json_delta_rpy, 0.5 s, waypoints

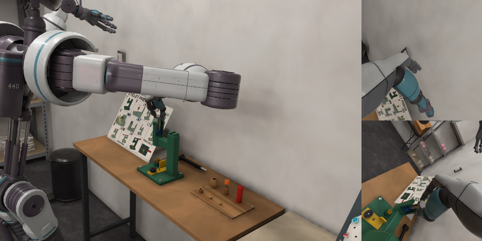R 573 -146 276, 36 -1 -93, 12 99 4, 11, tips 22 37 153, 23 80 154, 9 56 78. L 756 337 645, 48 -84 -27, -71 -55 44, 119, tips 21 14 152, 30 -130 154, 6 -130 154. Base. Camera -735 -1159 837, 78 53 -33, 57 -82 5

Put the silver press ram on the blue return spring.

{"right": {"position": {"x": -1.0, "y": -1.5, "z": -46.6}, "rotation": {"roll": 0.0, "pitch": -0.1, "yaw": 0.0}, "grip": 0.00, "thumb": {"thumb_x": 3.0, "thumb_y": 27.4, "thumb_z": -9.1}, "index": {"index_x": 4.9, "index_y": -26.1, "index_z": -9.8}, "middle": {"middle_x": 0.0, "middle_y": 0.0, "middle_z": -0.1}}, "left": {"position": {"x": -0.5, "y": -0.5, "z": 0.4}, "rotation": {"roll": 0.0, "pitch": -0.3, "yaw": 0.0}, "thumb": {"thumb_x": -0.1, "thumb_y": 0.0, "thumb_z": 0.0}, "middle": {"middle_x": 0.0, "middle_y": 0.1, "middle_z": 0.0}}, "base": {"forward": -0.2, "left": 0.2, "turn_left": 0.0}}
